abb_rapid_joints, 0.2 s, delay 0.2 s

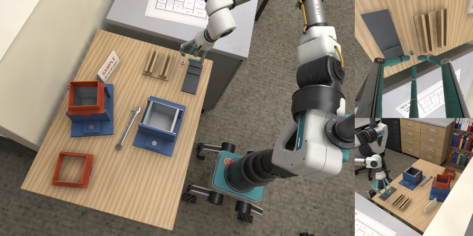R joints 124 77 -122 122 -107 74 -91, 492 -347 81, 33 -11 -94, 69 -65 32, 26, tips 0 -19 199, 17 9 200, -17 10 199. Torso joints 260. Base. Camera 421 319 987, 2 -37 -93, -95 -31 10
MoveAbsJ [124.0,77.5,-121.7,122.5,-106.7,73.8,-91.0], vmax, fine, tool0;
g_MoveTo 25.8;
Set_thumb [0.0,-19.5,199.3];
Set_index [16.6,9.4,199.7];
Set_middle [-16.6,9.8,199.2];
Set_torso [259.5];
Set_base [0.0,0.0,0.0];

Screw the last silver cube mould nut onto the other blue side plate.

MoveAbsJ [120.3,73.3,-122.4,112.3,-97.5,72.1,-99.2], vmax, fine, tool0;
g_MoveTo 26.2;
Set_thumb [0.0,-19.7,199.3];
Set_index [17.1,9.8,199.4];
Set_middle [-16.9,10.0,199.3];
Set_base [0.0,0.1,0.0];
